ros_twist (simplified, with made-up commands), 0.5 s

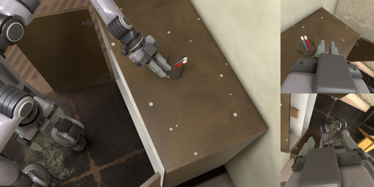R 335 66 1076, 0 0 -100, 0 -100 0, 94. L 493 440 938, 82 -6 -57, -8 -100 -1, 20. Camera 698 26 1840, -24 31 -92, 86 50 -5

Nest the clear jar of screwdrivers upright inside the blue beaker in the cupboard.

right_twist: {linear: {x: 0.000, y: 0.000, z: 0.000}, angular: {x: 0.00, y: 0.00, z: 0.00}}
right_gripper: {position: 0.094}
left_twist: {linear: {x: -0.014, y: 0.070, z: 0.009}, angular: {x: 0.04, y: 0.31, z: -0.12}}
left_gripper: {position: 0.020}
